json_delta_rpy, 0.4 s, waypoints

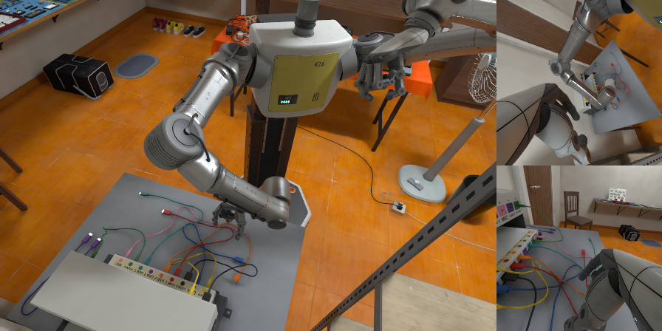R 453 -316 103, 32 -32 -89, -74 -67 -3, 48, tips 11 6 134, 17 93 134, 7 47 80, -11 43 71. L 432 51 557, 52 -2 -86, 11 99 5, 16, tips 16 -28 122, 17 -74 123, 7 -47 80, -11 -43 71. Base. Camera 879 -369 923, -63 17 -76, 21 98 4

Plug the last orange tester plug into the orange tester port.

{"right": {"position": {"x": 69.1, "y": 64.3, "z": -54.5}, "rotation": {"roll": 0.6, "pitch": 0.1, "yaw": -4.8}, "grip": 0.25, "thumb": {"thumb_x": 3.6, "thumb_y": 16.2, "thumb_z": -11.8}, "index": {"index_x": 0.1, "index_y": -16.3, "index_z": -10.6}, "middle": {"middle_x": 0.0, "middle_y": -0.4, "middle_z": -0.2}, "ring": {"ring_x": 0.0, "ring_y": 0.7, "ring_z": -0.4}}, "left": {"position": {"x": -0.1, "y": -0.4, "z": 0.4}, "thumb": {"thumb_x": -0.4, "thumb_y": 0.0, "thumb_z": 0.0}, "index": {"index_x": -0.2, "index_y": 0.1, "index_z": -0.1}, "middle": {"middle_x": 0.0, "middle_y": -0.2, "middle_z": -0.2}, "ring": {"ring_x": 0.0, "ring_y": 0.0, "ring_z": 0.1}}, "base": {"forward": -0.1, "left": 0.0, "turn_left": 0.0}}
